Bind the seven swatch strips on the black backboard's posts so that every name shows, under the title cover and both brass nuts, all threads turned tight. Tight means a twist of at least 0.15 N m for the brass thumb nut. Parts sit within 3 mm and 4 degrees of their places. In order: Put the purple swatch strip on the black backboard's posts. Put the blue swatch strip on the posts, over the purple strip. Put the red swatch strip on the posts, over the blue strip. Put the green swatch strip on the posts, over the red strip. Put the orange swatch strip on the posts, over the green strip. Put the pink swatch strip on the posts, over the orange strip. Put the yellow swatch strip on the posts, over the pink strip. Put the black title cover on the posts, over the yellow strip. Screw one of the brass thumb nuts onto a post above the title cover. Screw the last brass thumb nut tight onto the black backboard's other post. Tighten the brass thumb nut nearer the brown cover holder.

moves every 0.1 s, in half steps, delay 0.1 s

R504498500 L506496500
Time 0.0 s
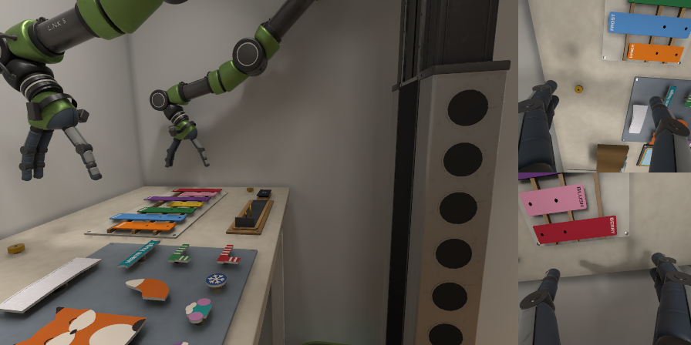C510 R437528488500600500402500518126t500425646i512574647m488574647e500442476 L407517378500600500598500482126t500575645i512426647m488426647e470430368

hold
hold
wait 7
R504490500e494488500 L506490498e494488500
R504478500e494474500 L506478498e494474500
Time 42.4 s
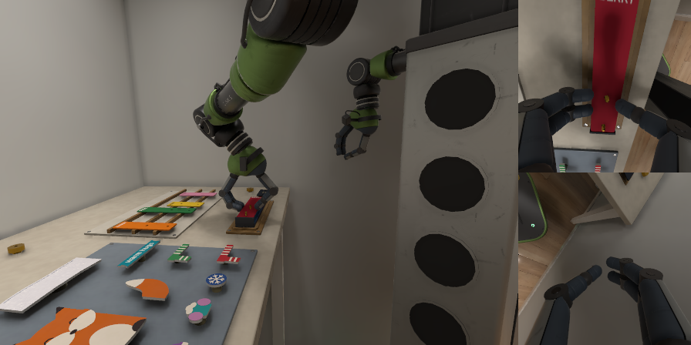C510 R571519455468585543450447568006t500487646i512511647m488511647e628448373 L497547401501600500599499484027t500522629i512478631m488478631e518461334

L500514500
L501514499
L501512499
hold
hold
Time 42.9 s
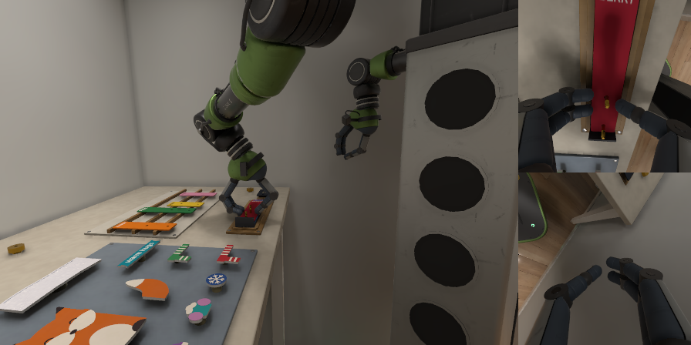C510 R571519455468585543450447568006t500487646i512511647m488511647e628448373 L497550401501600500599499484027t500522629i512478631m488478631e518461334

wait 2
Lt500496498i500503499m500503499
Lt500501500i500501500m500501500
Lt500502500i500498500m500498500
Lt500503500i500497500m500497500
Lt500504500i500495500m500495500
Lt500508500i500493500m500493500
hold
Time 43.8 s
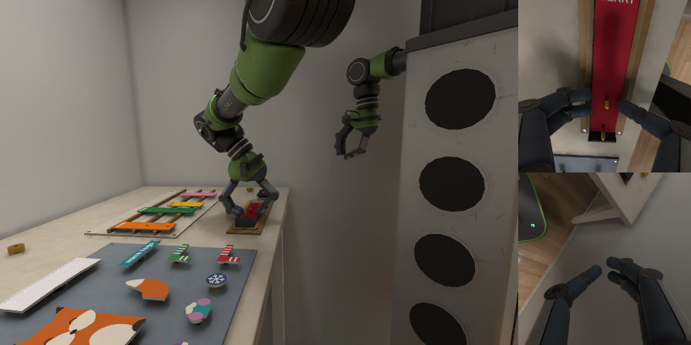C510 R571519455468585543450447568006t500487646i512511647m488511647e627448373 L497550401501600500599499484036t500527629i512474631m488474631e518461335

Lt500504500
hold
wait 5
L500488500
L500472500
L494454500500494500500
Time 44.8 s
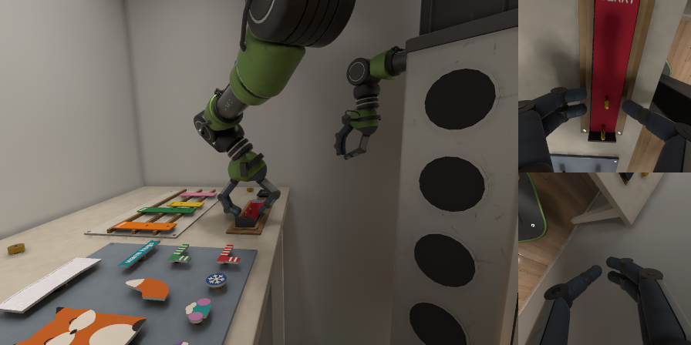C510 R571519455468585543450447568006t500487646i512511647m488511647e628448373 L497550401501600500599499484044t500531629i512470631m488470631e518461334

L483442504500484500500
L464446510500466500500
L441466516500444500500
L424484523500426500500
L413496526500414500500
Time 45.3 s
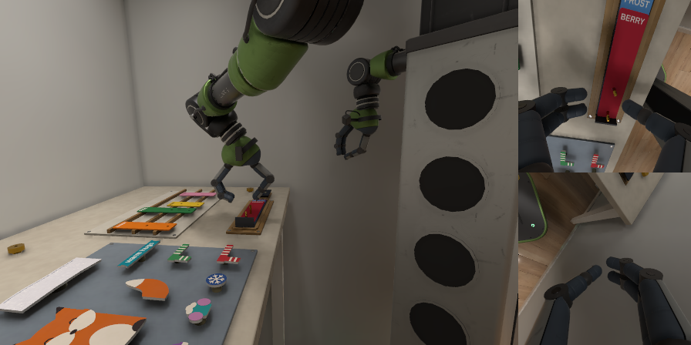C510 R571519455468585543450447568006t500487646i512511647m488511647e627448373 L493540402501600500600499500044t500531629i512470631m488470631e520460334

L410500526500410500500
L409502525500410500500
L409502525499410501500
L408502526500410503500
L410504526500408503500
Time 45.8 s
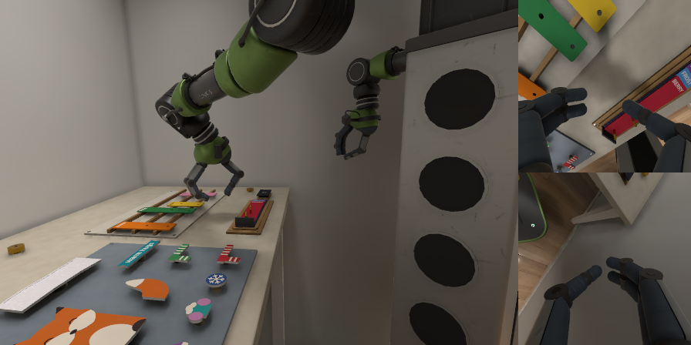C510 R570519455468585543450447568006t500487646i512511647m488511647e627448373 L475540408501600500582499557044t500531629i512470631m488470631e519461340

L409502528501408501500
L408508526501412501500
L405518526501420501500
L416526523499436501500
L436528517499460501500
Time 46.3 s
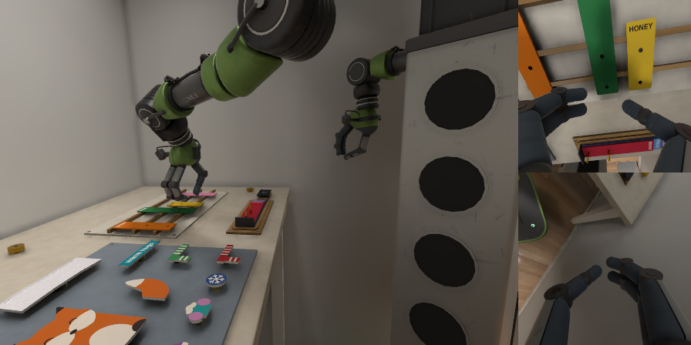C510 R570519455468585543450447568006t500487646i512511647m488511647e627448373 L457542413501600500534499594044t500531629i512470631m488470631e515462345

L459524512499478501500
L476516508
L489510503501496501500
L493506502
hold
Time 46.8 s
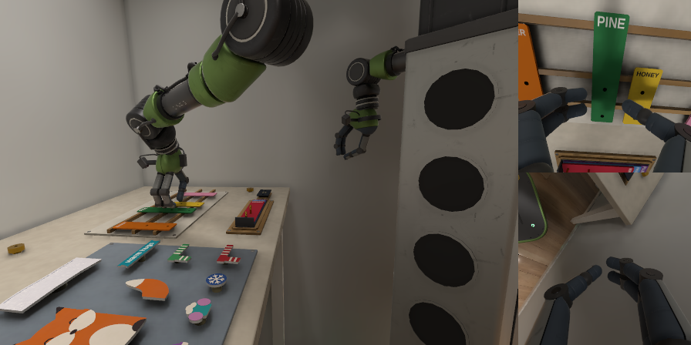C510 R570519455469585543450447568006t500487646i512511647m488511647e627448373 L447546416501600500516500599044t500531629i512470631m488470631e509462350

hold
hold
hold
L501508499
L501516499t500496500i500504500m500504500
L501522499t500495500i500505500m500505500
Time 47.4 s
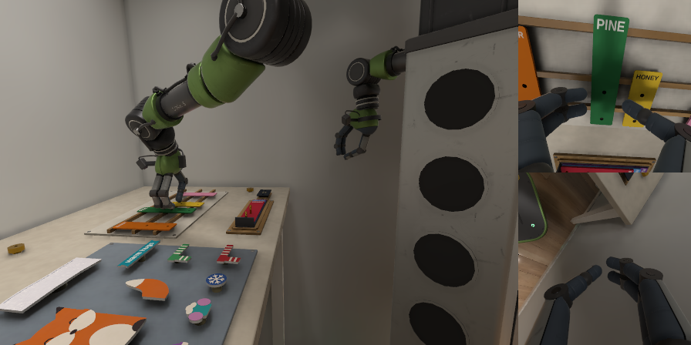C510 R570519455469585543450447568006t500487646i512511647m488511647e628448373 L447547416500600500516500599044t500531629i512470631m488470631e509462350

L501520499i500505500m500505500
L500514500t500495500i500505500m500505500
L499508499t500495500i500505500m500505500
Lt500495500i500505500m500505500
L501502499t500499500i500501500m500501500
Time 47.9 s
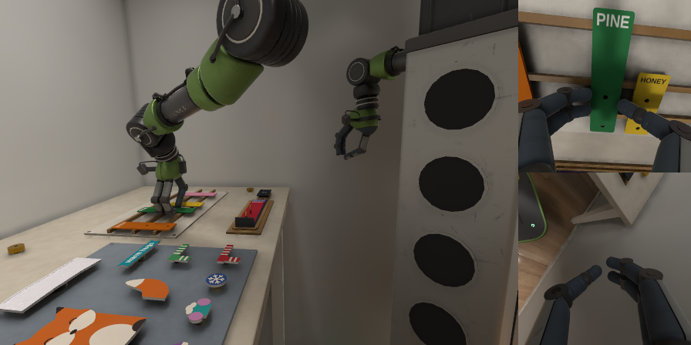C510 R570519455469585543450447568006t500487646i512511647m488511647e627448373 L447551416500600500516500599031t500524629i512477631m488477631e508462351

Lt500497499i500502499m500502499
Lt500497498
L500500500t500496499i500504499m500504499
L501494499t500497499
L501476499
L504456498500504500500
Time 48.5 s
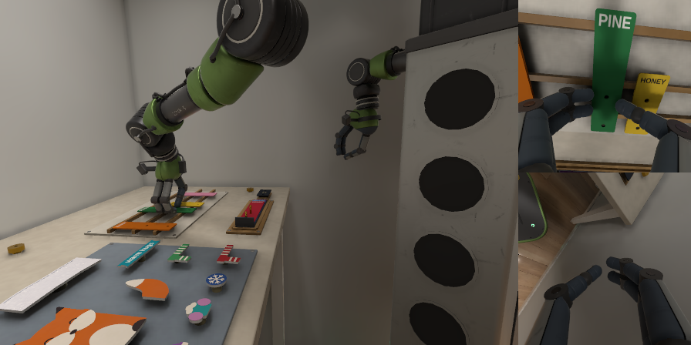C510 R570519455469585543450447568006t500487646i512511647m488511647e627448373 L447550416500600500516500599027t500522629i512478631m488478631e508462351

L520440494500518500500t500495498m500504498
L543438486500538500500i500504498
L571454479500562500500
L591474472500580500500t500493497i500505498m500505498
L605488469500592500500
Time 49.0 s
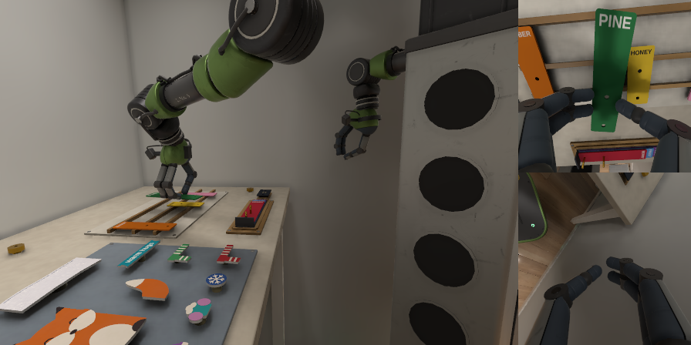C510 R570519455469585543450447568006t500487646i512511647m488511647e628448373 L454540414500600500538500593027t500522629i512478631m488479631e513462347

L610496466500598500500
L613498466500600500500
L613500466500600497500
L613500466500600497500
L610500466500600497500
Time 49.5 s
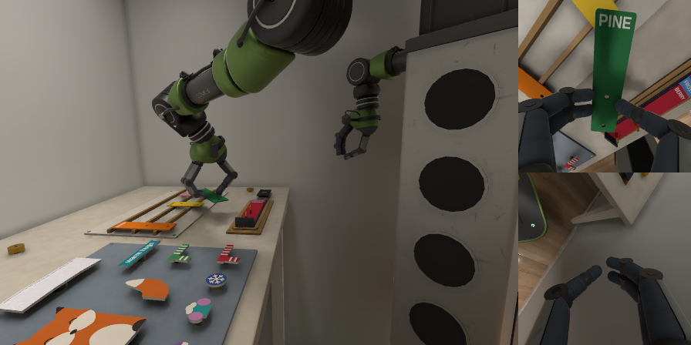C510 R570519455469585543450447568006t500487646i512511647m488511647e628448373 L476539407499600500587501549027t500522629i512478631m488478631e519461340

L609500467499598499500
L601502471499590499500
L577512476499568499500
L547522484500544497500
L525522491
